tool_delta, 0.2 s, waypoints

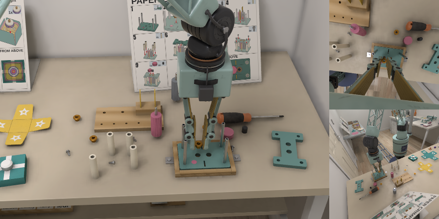R 85 790 847, -1 100 -1, 100 1 5, 20. Base. Camera 869, 0 63 77, 100 0 0

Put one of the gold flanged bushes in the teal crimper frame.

R500500519499500500491 B500500500
